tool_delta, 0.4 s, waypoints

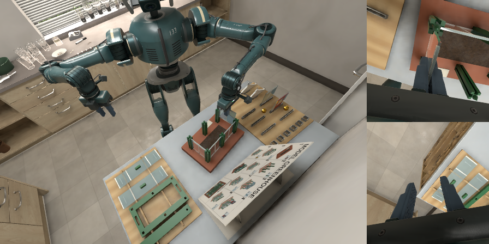R -417 548 471, 1 100 0, 100 -1 -9, 40. L 129 685 526, 0 100 0, -70 0 -72, 2. Base. Camera 1641, -11 81 58, 99 13 0

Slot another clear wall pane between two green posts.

R500500500 L500500546500500500498 B500500500
